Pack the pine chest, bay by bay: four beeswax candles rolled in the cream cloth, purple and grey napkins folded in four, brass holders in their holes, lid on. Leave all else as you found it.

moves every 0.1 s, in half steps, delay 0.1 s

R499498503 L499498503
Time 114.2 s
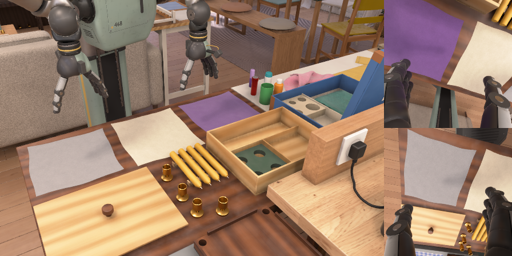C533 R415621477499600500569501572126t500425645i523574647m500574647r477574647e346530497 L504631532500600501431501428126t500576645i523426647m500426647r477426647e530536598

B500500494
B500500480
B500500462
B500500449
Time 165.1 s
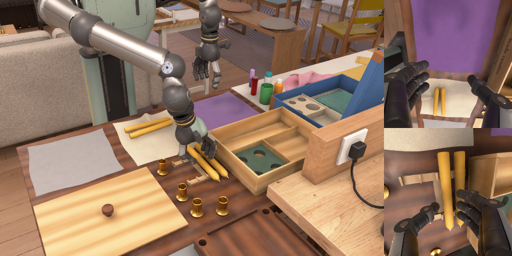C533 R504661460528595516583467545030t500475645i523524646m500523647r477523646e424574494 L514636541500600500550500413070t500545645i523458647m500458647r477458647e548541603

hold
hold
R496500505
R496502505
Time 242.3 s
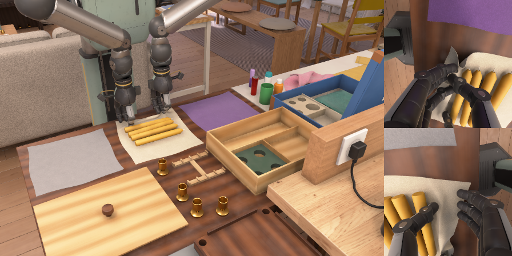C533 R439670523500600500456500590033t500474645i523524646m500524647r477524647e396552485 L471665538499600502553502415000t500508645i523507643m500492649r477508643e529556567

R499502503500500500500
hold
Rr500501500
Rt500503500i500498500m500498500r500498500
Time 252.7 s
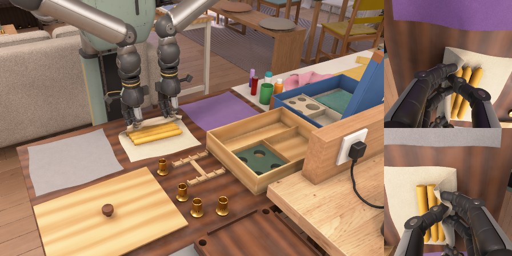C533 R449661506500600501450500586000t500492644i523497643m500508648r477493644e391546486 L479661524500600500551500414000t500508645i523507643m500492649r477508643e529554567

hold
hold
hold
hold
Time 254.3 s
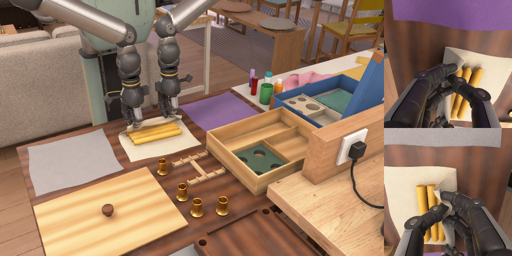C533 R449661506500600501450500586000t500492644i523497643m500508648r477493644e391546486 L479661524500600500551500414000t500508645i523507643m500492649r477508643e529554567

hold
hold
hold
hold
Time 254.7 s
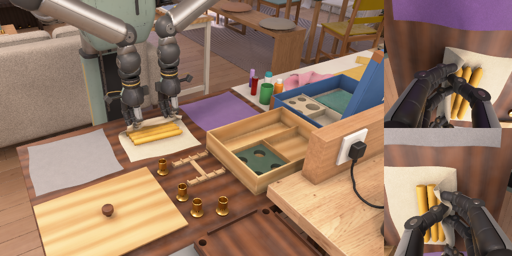C533 R449661506500600501450500586000t500492644i523497643m500508648r477493644e391546486 L479661524500600500551500414000t500508645i523507643m500492649r477508643e529554567

hold
hold
hold
hold
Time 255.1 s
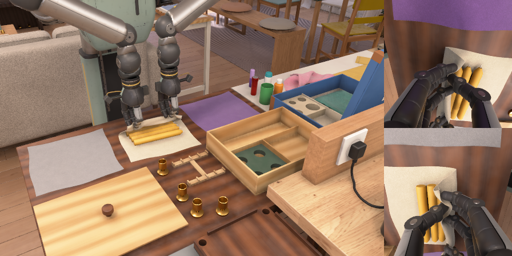C533 R449661506500600501450500586000t500492644i523497643m500508648r477493644e391546486 L479661524500600500551500414000t500508645i523507643m500492649r477508643e529554567

hold
hold
hold
hold
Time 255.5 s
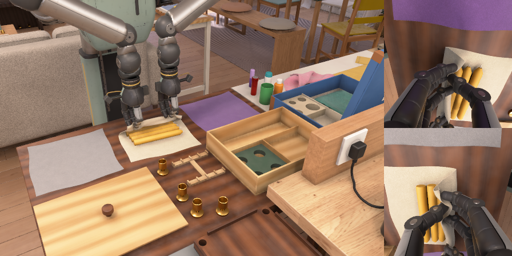C533 R449661506500600501450500586000t500492644i523497643m500508648r477493644e391546486 L479661524500600500551500414000t500508645i523507643m500492649r477508643e529554567

hold
R500498500
L500500500
R502498499 L503500496
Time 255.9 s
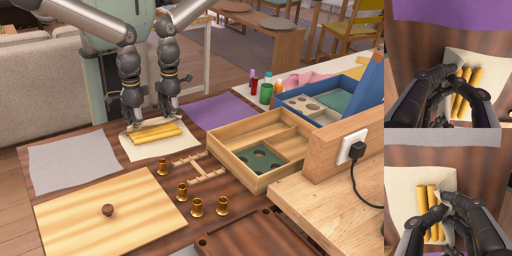C533 R449661506500600501450500586000t500492644i523497643m500508648r477493644e391546486 L479661524500600500551500414000t500508645i523507643m500492649r477508643e529554567

R503500496 L504500495
R505502493 L505502493
R506502490 L506502490
R507502487 L506502490
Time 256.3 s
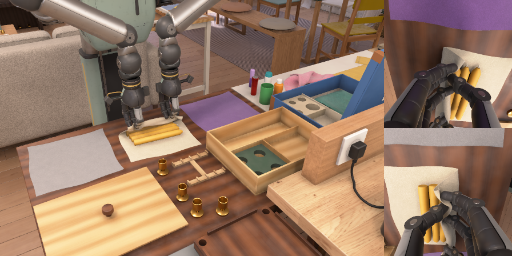C533 R450661505500600501450499586000t500492644i523497643m500508648r477493644e392546486 L480661523500600500551500414000t500508645i523507643m500492649r477508643e528555567

R508502489 L506502490
R508500489 L508502489
R506500490 L508502489
R505502488 L508504489
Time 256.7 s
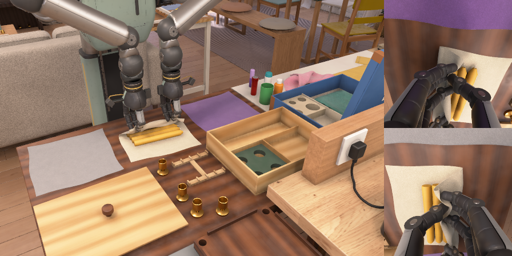C533 R451662502500600501450499586000t500492644i523497643m500508648r477493644e392547486 L482662520500600500551500414000t500508645i523507643m500492649r477508643e528555566

R507502487 L508502489
R506502490 L508502489
R506502490 L508502489
R504500491 L505500493
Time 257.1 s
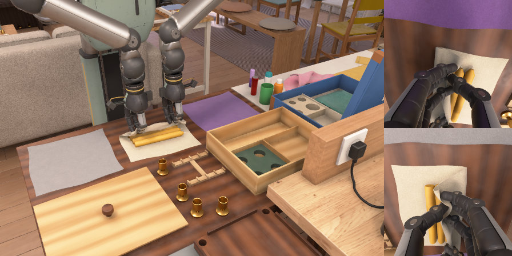C533 R453663499500600501450499586000t500492644i523497643m500508648r477493644e393548486 L484663517500600500551500414000t500508645i523507643m500492649r477508643e528556566

R502500495 L504500495
R501498497497500499500 L504500498
hold
R501498502
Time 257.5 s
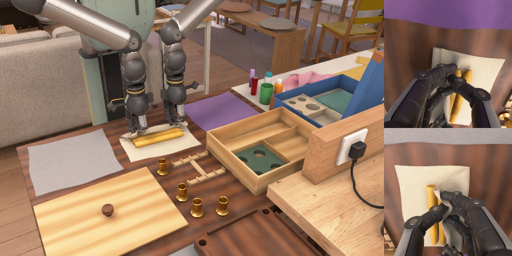C533 R453663497500600501450499586000t500492644i523497643m500508648r477493644e393548486 L485663516500600500551500414000t500508645i523507643m500492649r477508643e527556565

hold
hold
hold
hold
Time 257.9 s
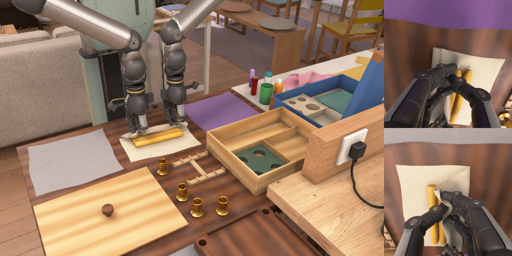C533 R454663497500600500450500586000t500492644i523497643m500508648r477493644e394548486 L485663516500600500551500414000t500508645i523507643m500492649r477508643e527556565

hold
hold
hold
hold
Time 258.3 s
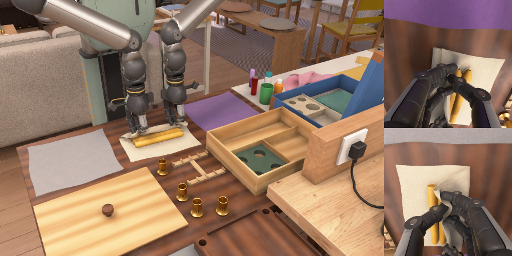C533 R454663497500600500450500586000t500492644i523497643m500508648r477493644e394548486 L485663516500600500551500414000t500508645i523507643m500492649r477508643e527556566

hold
hold
hold
hold
hold
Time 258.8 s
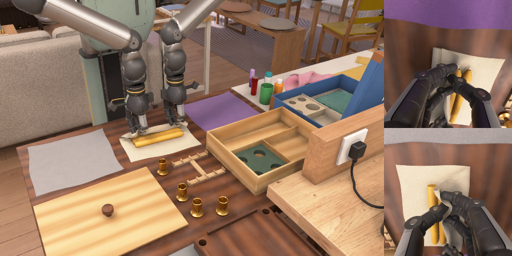C533 R454663497500600500450500586000t500492644i523497643m500508648r477493644e394548486 L485663516500600500551500414000t500508645i523507643m500492649r477508643e527556566

hold
hold
hold
hold
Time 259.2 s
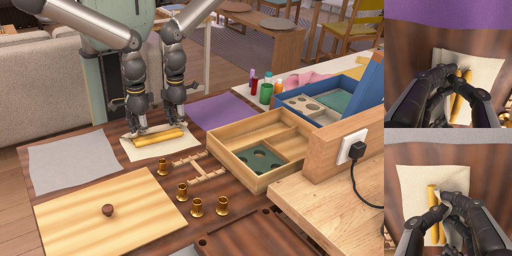C533 R454663497500600500450500586000t500492644i523497643m500508648r477493644e394548486 L485663516500600500551500414000t500508645i523507643m500492649r477508643e527556566

hold
hold
hold
hold
